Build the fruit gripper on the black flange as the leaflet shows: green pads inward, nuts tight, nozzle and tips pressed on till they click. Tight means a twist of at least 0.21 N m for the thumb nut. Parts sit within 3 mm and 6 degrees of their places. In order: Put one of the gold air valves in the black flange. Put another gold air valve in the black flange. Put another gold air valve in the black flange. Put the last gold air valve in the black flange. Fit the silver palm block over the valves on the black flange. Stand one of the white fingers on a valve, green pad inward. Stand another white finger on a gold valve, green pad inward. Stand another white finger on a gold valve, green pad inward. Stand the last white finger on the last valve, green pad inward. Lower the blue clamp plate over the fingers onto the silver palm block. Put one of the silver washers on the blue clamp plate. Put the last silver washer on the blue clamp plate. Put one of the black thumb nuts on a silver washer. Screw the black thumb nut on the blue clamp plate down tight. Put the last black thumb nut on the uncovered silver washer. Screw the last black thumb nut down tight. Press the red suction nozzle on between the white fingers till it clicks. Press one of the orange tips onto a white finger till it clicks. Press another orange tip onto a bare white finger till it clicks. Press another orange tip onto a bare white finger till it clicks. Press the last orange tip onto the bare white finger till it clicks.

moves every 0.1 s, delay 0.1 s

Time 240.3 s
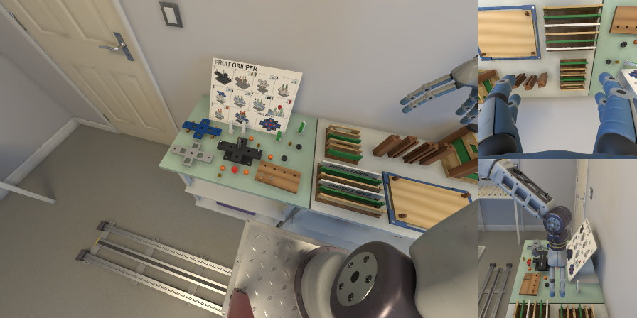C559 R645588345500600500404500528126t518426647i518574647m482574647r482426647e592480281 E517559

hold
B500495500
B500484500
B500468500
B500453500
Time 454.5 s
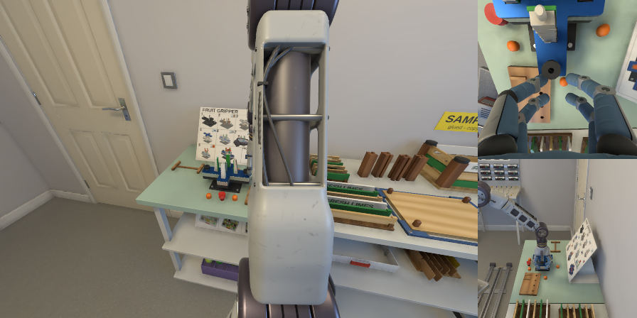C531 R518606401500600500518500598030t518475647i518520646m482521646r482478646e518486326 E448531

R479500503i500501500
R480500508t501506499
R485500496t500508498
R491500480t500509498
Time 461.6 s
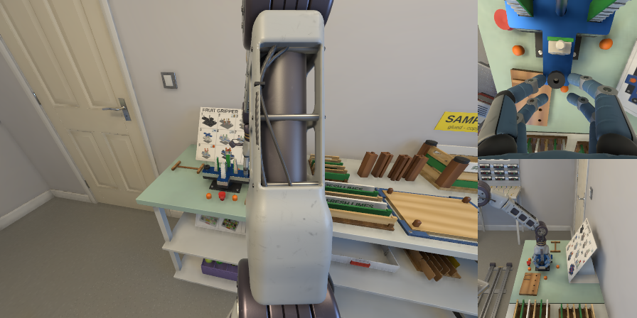C531 R514606400500600501506499600033t518475646i518524647m482524646r482476646e517485324 E448531

R500500504500474500500
R500500503500477500500
R499500502500482500500
R499500502500488500500
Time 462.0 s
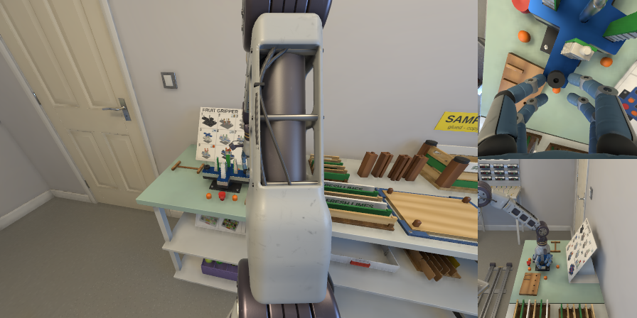C531 R514606401500600501471499596034t518475646i518524647m482524646r482476646e517486326 E448531

R500500502500492500500
hold
hold
hold
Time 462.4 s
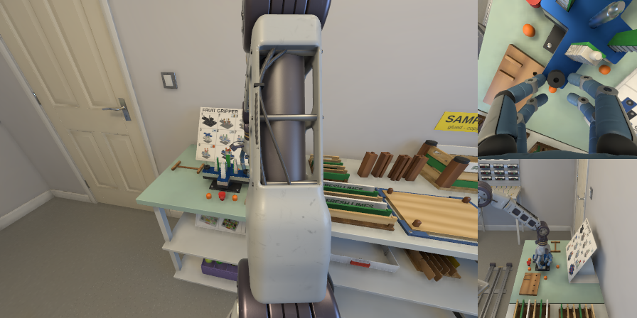C531 R514606402500600501459499591034t518475646i518524647m482524646r482476646e517486326 E448531

Rt500503500i500496500m500497500r500503500
Rt500506500i500495500m500493500r500507500
Rt500509500i500495500m500490500r500510500
Rt500504500i500495500m500495500r500505500
Rt500498500i500495500m500495500r500505500
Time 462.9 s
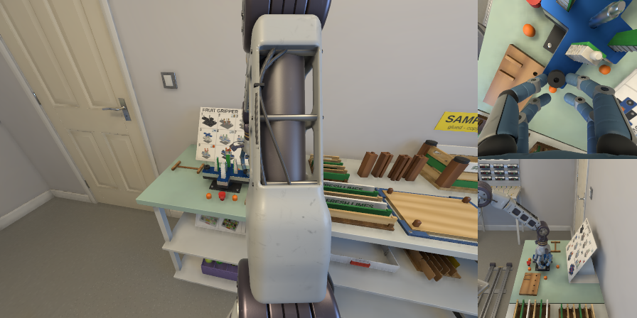C531 R514606402500600501459499591025t518480647i518520647m482517647r482482647e517486326 E448531

Rt500502500i500498500m500499500r500501500
Rt500514495i500484493m500484493r500516493
Rt500525489i500470484m500471484r500529484
Rt500523490i500471485m500474486r500526486
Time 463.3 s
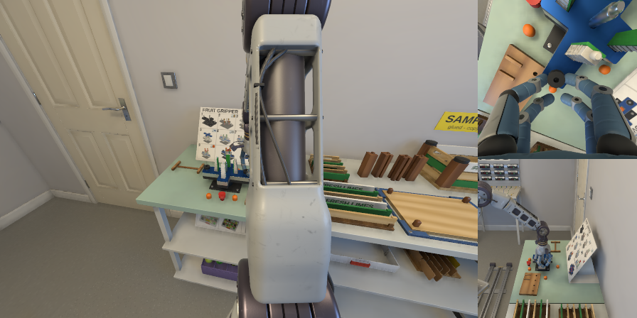C531 R514606402500600501459499591021t519481647i518517646m482505642r482494642e517486326 E448531

Ri500473487m500483492r500517492
Rt500518493i500477490m500487494r500513494
Rt500514496i500483494m500493498r500507498
R500499499500505500500i500484494m500494497r500506497
R500499498500514500500t500513495m500494497r500506497
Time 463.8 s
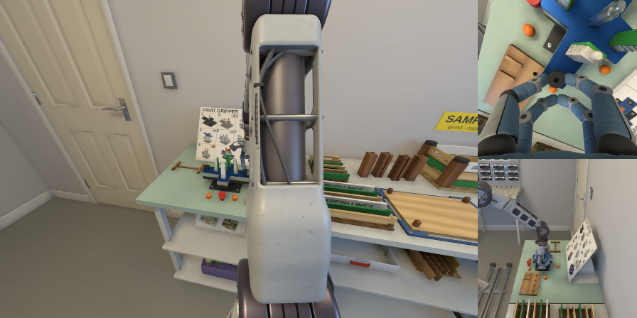C531 R514606402500600501461499592021t518481647i518518646m482506643r482494643e517486326 E448531

R500500497500520500500t500514495m500493497r500507497
R501500497500523500500t500513495i500485494m500494498r500506498
R500500497500518500500t500514495i500483493m500492497r500508497
R500500499500510500500t500516494i500481492m500490495r500510495
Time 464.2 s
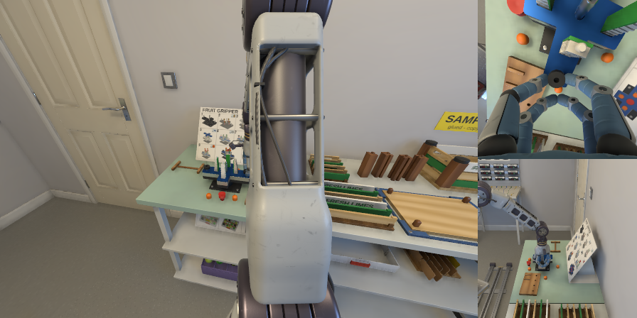C531 R514606401500600501488499599021t518481647i518518647m482506643r482494643e517485325 E448531

Rt500517493i500479491m500489494r500511494
Rt500518492i500477490m500488493r500512493
Rt501519492i500476489m500486493r500514493
Rm500487493r500513493
Rm500486493r500514493
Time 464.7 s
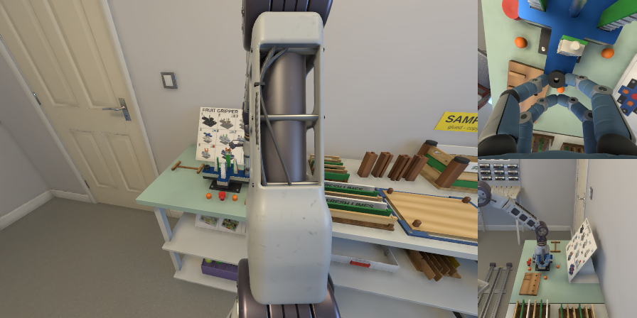C531 R514606400500600500491500600020t518481647i518517646m482505643r482494643e517485325 E448531

R500500500500505500500
R500500498500515500500
R499499497500523500500
R499500496500526500500
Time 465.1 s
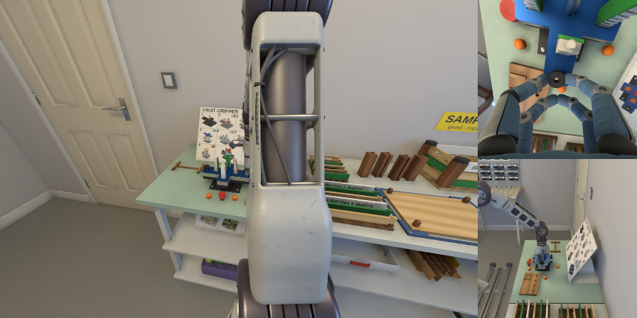C531 R514606400500600500500500600020t519481647i518517646m482505643r482494643e517485325 E448531

R499500496500526500500
R498500497501526500500
R498500497501526500500
R497499497500526501500
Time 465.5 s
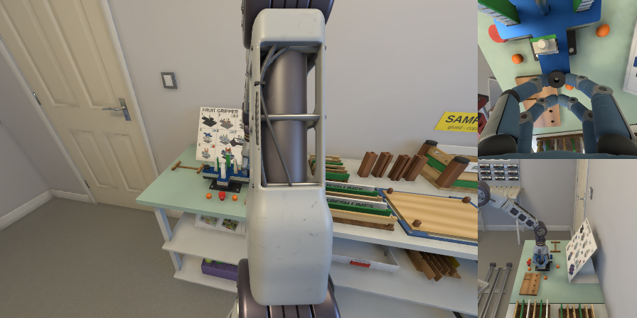C531 R514606398500600500536500593020t519481647i518517646m482505643r482494643e517485324 E448531

R497499497500526501500
R497500498500526500500
R497500499500521500500
hold
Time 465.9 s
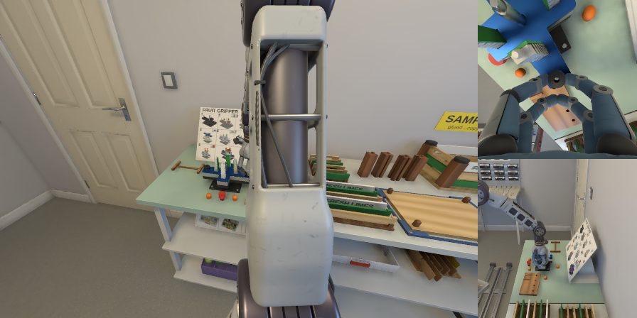C531 R513606397500600500567500574020t519481647i518517646m482505643r482494643e516484323 E448531

R499499501501503500500
hold
hold
Rt500510497i500487496m500493497r500507497
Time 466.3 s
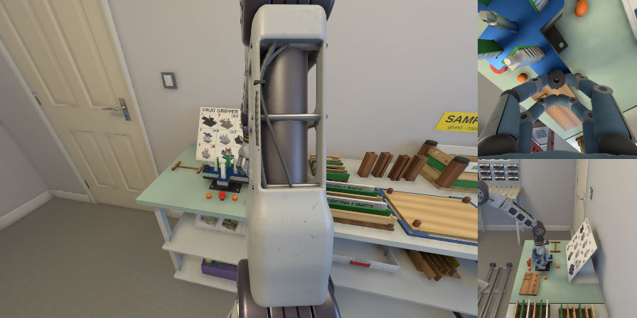C531 R513606397500600501574500567021t518481647i518518647m482506643r482494643e516484322 E448531

Rt501500500i500499500m500499500r500501500
Rt500499500i500501500m500501500r500499500
hold
Rt500500499i500501499m500501499r500499499
Rt500500499
Rt500496499i500505499m500505500r500495500
Rt500494500i500506500m500512502r500488502
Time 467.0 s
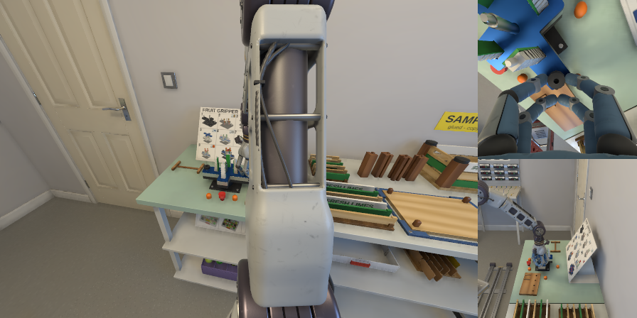C531 R513606397500600501574499568025t519479647i518520646m482507643r482492643e516484322 E448531

Rt500495500i500504500m500514503r500487503
Rt500499500m500511503r500489503
R500500500500498500500t500502500m500507502r500493502
R501500500500493500500
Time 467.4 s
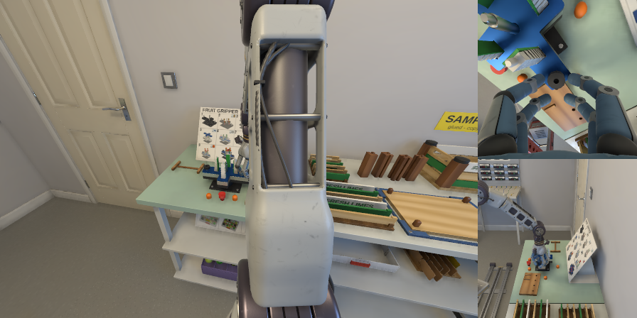C531 R513606397500600501574499568035t519473646i518524646m482520646r482480645e516484322 E448531

R501500501500487500500
R502500503500480500500
R502500504500475500500m500501500
R502500504500472500500
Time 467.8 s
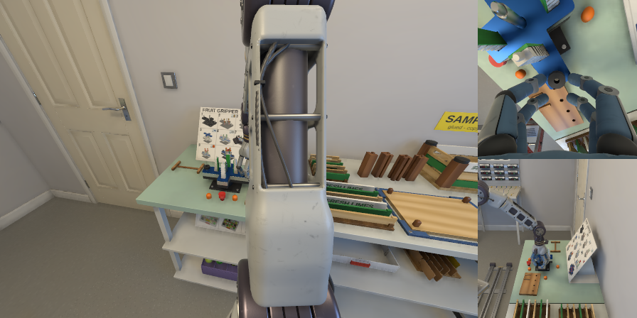C531 R513606397500600501561499579033t519476646i518524646m482523646r482477646e516484323 E448531

R502500503500473500500
R502500503500477500500
R501500502500483500500
R501501502500489500500
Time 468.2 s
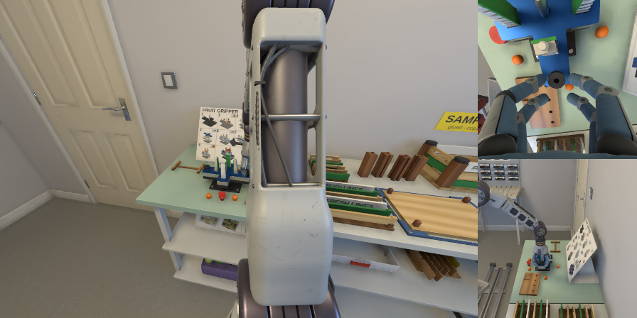C531 R514606399500600501528499596033t519476646i518524646m482524647r482477646e517485324 E448531

R501501501500494500500
hold
hold
R491500494t500501500m500498500r500501500
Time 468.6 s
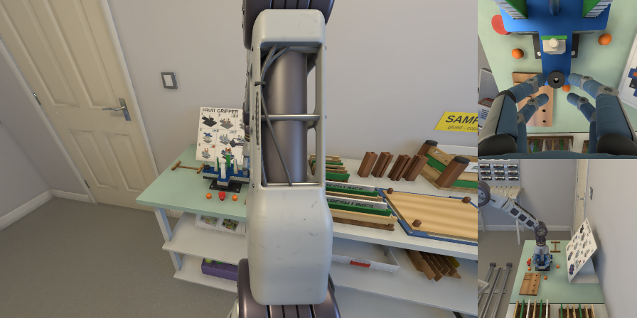C531 R514606399500600501517499598033t519476646i518524646m482524647r482477646e517485324 E448531

R484500490m500499500
R494500494t500506498i500492498m500491497r500509497
R511500501t500512496i500480494m500482494r500518494
R520500497t500517494i500473490m500475490r500525490
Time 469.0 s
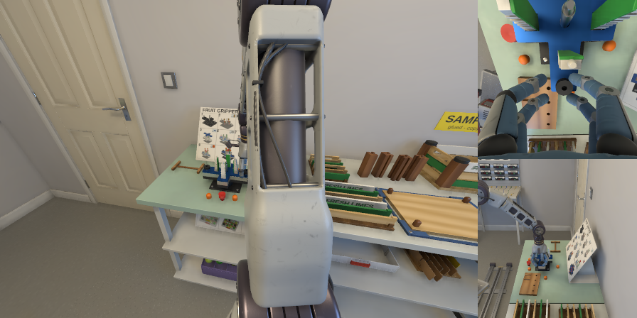C531 R511606397500600501517499598032t519477646i518525646m482522646r482479646e516484322 E448531

R519500490t500511496i500476492m500484494r500516494
R515500503t500492503i500498500m500514505r500486505
R509500520t500486506i500498501r500484506
R496500518t500488505
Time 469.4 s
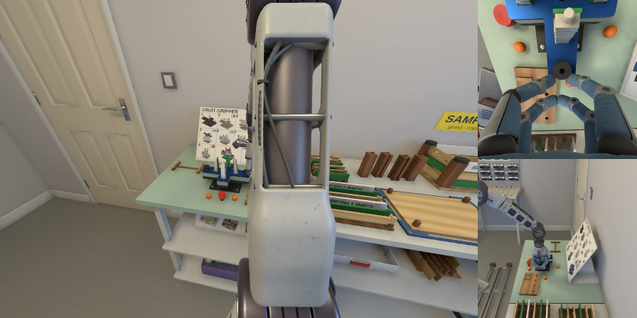C531 R518606397499600501518499598012t519489642i518517645m482507642r482493642e518484323 E448531

R486499504t500496501
R479500503i500502500
R478501508t501503499
R484501495t501506498
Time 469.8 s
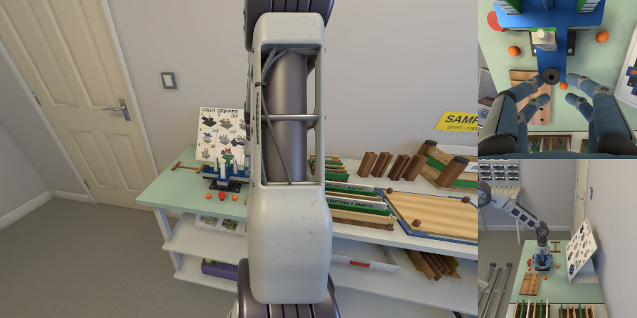C531 R513606402500600500517500599034t518471648i518521647m482521646r482479646e516486326 E448531

R491500479t501507498
R504499482
R516500496t500501500
R521500496
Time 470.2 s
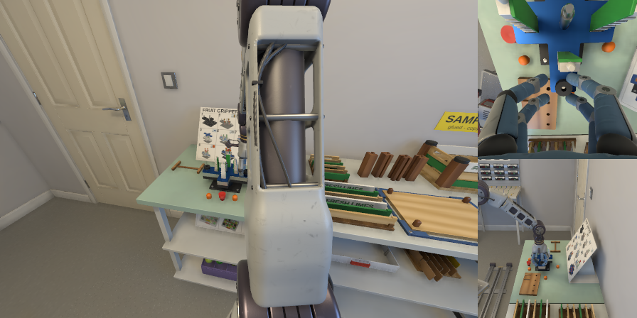C531 R510606397500600501517499598029t519479646i518523647m482521646r482479646e515484322 E448531

R520500491i500495499
R514500505
R508501523i500493498
R496501519i500497499
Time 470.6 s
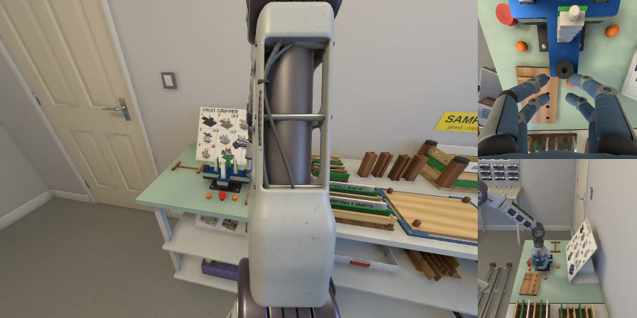C531 R518606397499600501518499598029t519479646i518523647m482521646r482479646e518484322 E448531

R486500504i500499500
R479499503i500501500
R478500508t501504499
R484500496t501507498i500501500
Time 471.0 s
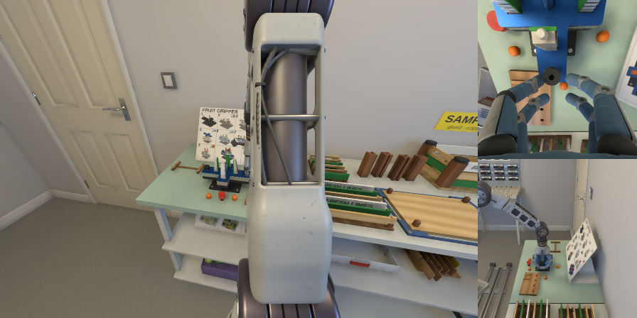C531 R513606402500600500517500599033t518472648i518521646m482522646r482479646e516486326 E448531

R491500480t501509498
R504499482t501504499
R514500497t500500501
R514500506t500498501
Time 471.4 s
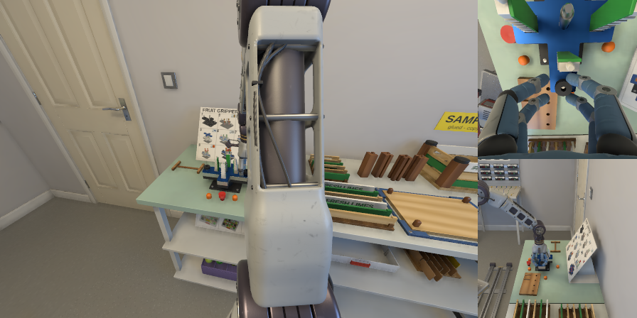C531 R511606397500600501517499598026t519481646i518523646m482522646r482479646e515484323 E448531

R508500506i500496500
Ri500497500
Ri500499500
hold
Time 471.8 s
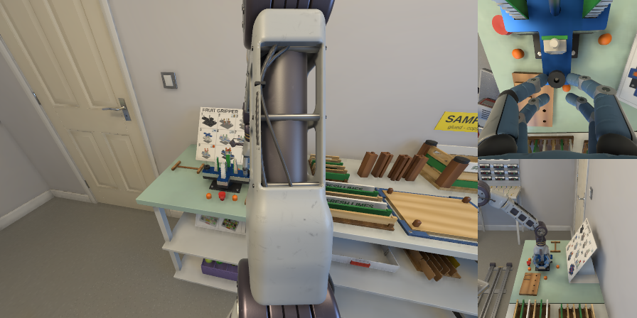C531 R514606399500600501518499598027t519479647i518521647m482522646r482479646e517485324 E448531

hold
Rt499497500i500503500m500503500r500497500
hold
Rt500497500i500503500
Rt500499500
R500500501500498500500
R500500501500493500500
